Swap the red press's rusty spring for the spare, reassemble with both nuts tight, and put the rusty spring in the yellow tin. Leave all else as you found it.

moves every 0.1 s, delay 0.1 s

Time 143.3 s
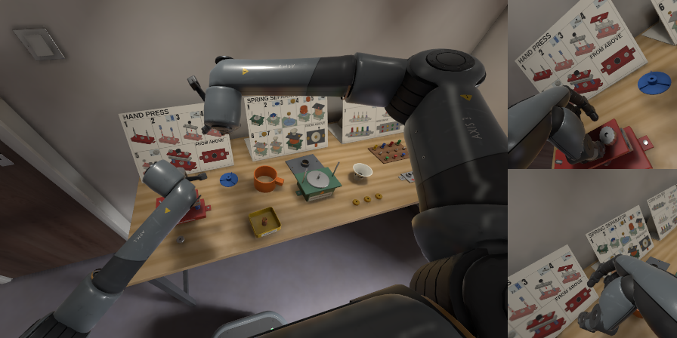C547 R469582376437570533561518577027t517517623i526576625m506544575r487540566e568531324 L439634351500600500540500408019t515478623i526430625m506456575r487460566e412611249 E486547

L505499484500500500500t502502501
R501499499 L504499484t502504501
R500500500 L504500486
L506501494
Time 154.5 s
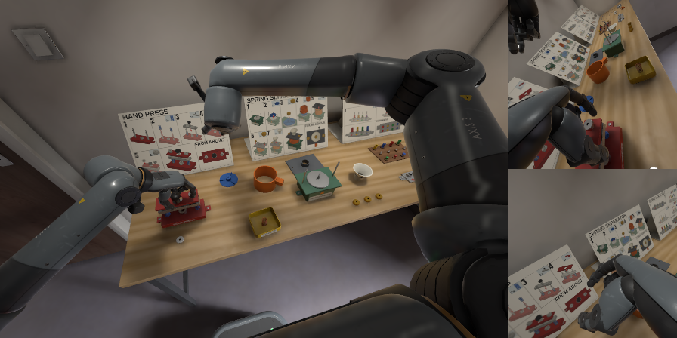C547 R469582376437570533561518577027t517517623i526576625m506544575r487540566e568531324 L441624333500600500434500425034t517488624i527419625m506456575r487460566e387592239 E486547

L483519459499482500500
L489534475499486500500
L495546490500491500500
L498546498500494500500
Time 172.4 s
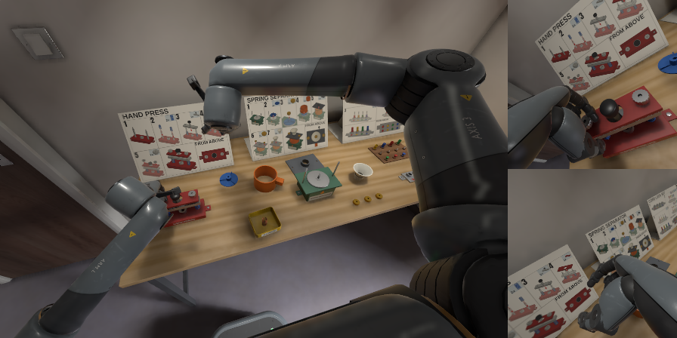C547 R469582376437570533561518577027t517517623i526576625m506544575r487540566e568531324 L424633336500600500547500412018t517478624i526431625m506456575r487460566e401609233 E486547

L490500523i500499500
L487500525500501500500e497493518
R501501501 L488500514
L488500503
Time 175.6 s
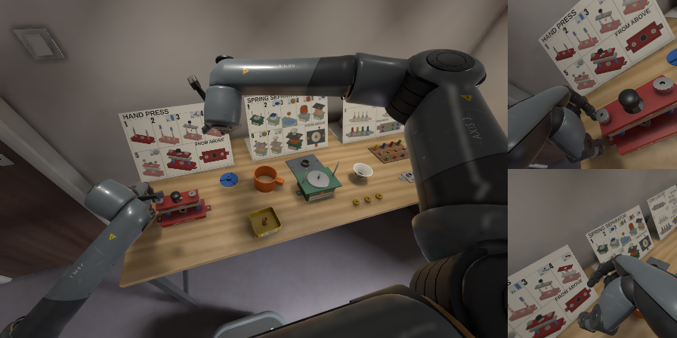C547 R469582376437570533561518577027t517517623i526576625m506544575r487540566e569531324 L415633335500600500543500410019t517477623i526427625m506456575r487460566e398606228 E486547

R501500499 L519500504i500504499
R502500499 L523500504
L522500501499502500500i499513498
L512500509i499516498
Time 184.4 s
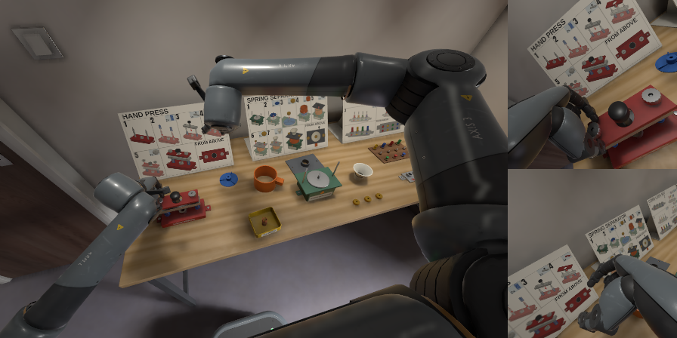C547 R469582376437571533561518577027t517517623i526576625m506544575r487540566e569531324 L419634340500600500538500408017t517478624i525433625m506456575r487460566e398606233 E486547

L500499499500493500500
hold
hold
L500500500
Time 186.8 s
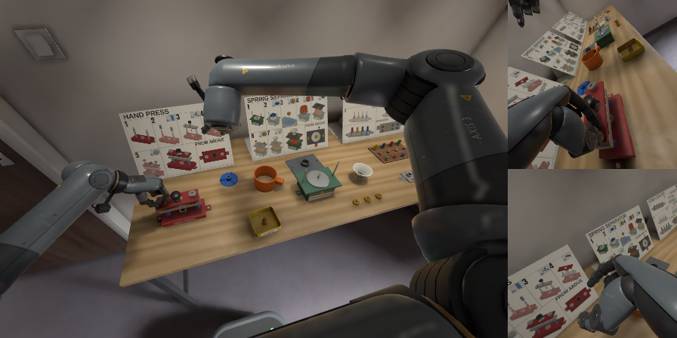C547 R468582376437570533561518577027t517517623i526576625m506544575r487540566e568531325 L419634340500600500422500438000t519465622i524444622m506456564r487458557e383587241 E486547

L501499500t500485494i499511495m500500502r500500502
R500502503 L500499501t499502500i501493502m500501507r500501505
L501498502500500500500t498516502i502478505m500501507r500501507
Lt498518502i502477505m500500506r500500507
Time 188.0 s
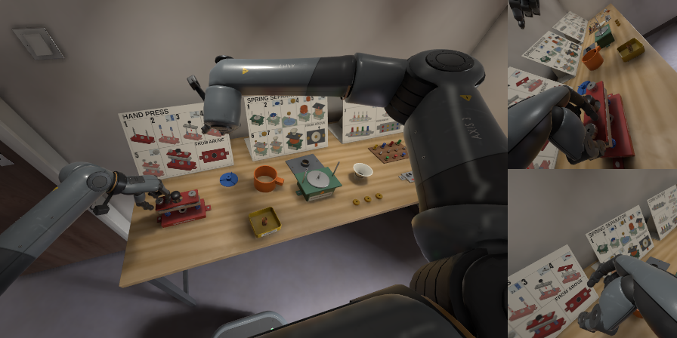C547 R469582376437570533561518577027t517517623i526576625m506544575r487540566e568531324 L419633339500600500422500437021t517480623i526428625m506456575r487460567e383586238 E486547

L502474502
L500466504502499500500
L499466505513497502500i500502500
L498469506525494504500i499505500
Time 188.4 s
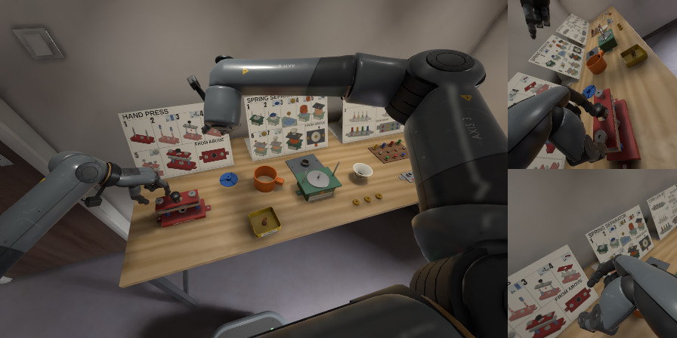C547 R469582376437570533561518577027t517517623i526576625m506544575r487540566e568531324 L419623339500600501422501437029t517483623i527419625m506456575r487460567e381583239 E486547

L498470507531493504500
L498470509532493504500
L498473510531494504500e512522472
L498477510527494504500
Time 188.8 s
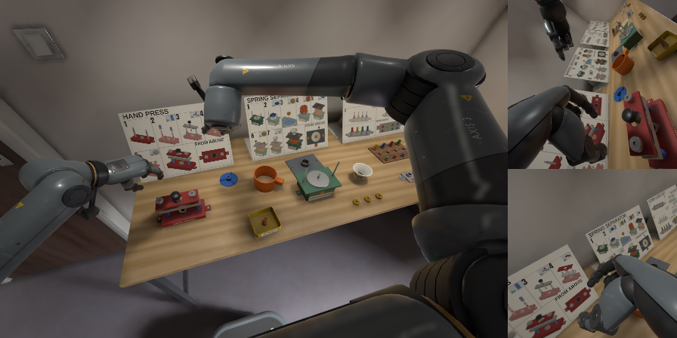C547 R469582376437570533561518577027t517517623i526576625m506544575r487540566e568531324 L418609345491591542428523435027t517484623i526423625m506456575r487460567e381584226 E486547

L499487506516496502500
L500496501506499501500
hold
hold
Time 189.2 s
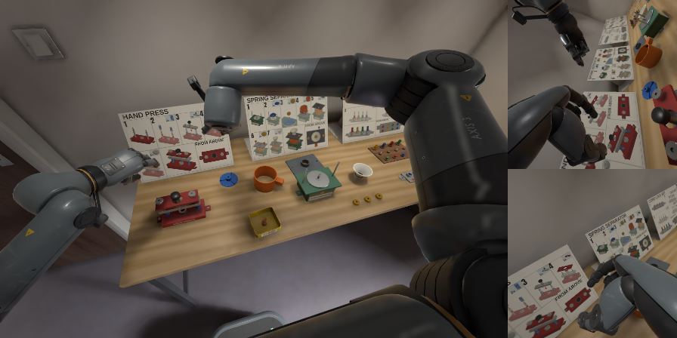C547 R469582376437570533561518577027t517517623i526576625m506544575r487540566e568531324 L417603348486577562430536439027t517484623i526423625m506456575r487460567e385592219 E486547

hold
hold
hold
L500500500
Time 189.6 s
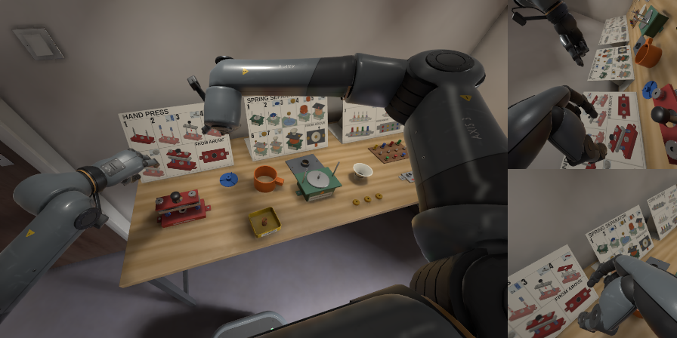C547 R469582376437570533561518577027t517517623i526576625m506544575r487540566e568531324 L417603348486577563430536439027t517484623i526423625m506456575r487460567e385592219 E486547

hold
hold
hold
hold
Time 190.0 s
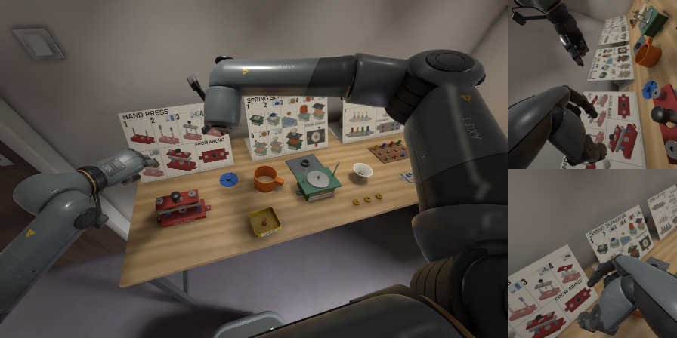C547 R469582376437570533561518577027t517517623i526576625m506544575r487540566e568531324 L417603348486577563430536439027t517484623i526423625m506456575r487460567e385592219 E486547

done
